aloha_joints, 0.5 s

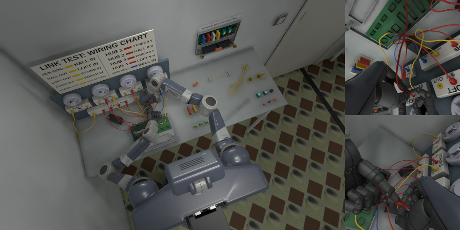R joints -1 85 -76 38 97 -77 -44, 593 53 238, -8 -16 -98, 15 97 -17, 0, tips 18 35 107, 19 55 108, 6 45 63, -10 43 56, -22 42 51. L joints 40 55 -90 110 16 -63 -110, 563 57 246, 98 -18 1, 3 26 97, 0, tips 15 -38 125, 16 -55 126, 6 -44 66, -10 -40 59, -21 -39 53. Torso joints 691. Base. Camera 17 76 1474, 34 -10 -93, -34 -94 -3
[0.698, 0.962, -1.573, 1.917, 0.273, -1.092, -1.922, 0.00, 0.015, -0.038, 0.125, 0.016, -0.055, 0.126, 0.006, -0.044, 0.066, -0.010, -0.040, 0.059, -0.021, -0.039, 0.053, -0.012, 1.491, -1.330, 0.669, 1.690, -1.339, -0.765, 0.00, 0.018, 0.035, 0.107, 0.019, 0.055, 0.108, 0.006, 0.045, 0.063, -0.010, 0.043, 0.056, -0.022, 0.042, 0.051, 0.691, 0.000, 0.000, 0.000]

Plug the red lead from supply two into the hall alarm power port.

[0.696, 0.963, -1.572, 1.914, 0.273, -1.091, -1.923, 0.01, 0.016, -0.047, 0.122, 0.018, -0.045, 0.123, 0.006, -0.045, 0.063, -0.010, -0.041, 0.057, -0.021, -0.041, 0.051, -0.012, 1.490, -1.331, 0.672, 1.690, -1.338, -0.763, 0.00, 0.018, 0.046, 0.102, 0.022, 0.041, 0.097, 0.006, 0.045, 0.063, -0.010, 0.043, 0.055, -0.022, 0.042, 0.051, 0.691, 0.000, 0.000, 0.000]
